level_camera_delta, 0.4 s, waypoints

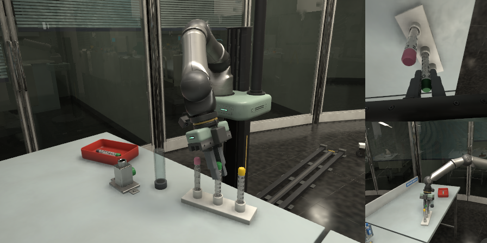R 82 324 609, 23 94 -25, 73 0 68, 16. Camera 425, -1 29 96, 100 3 0

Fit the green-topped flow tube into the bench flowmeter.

R501456500501500501495
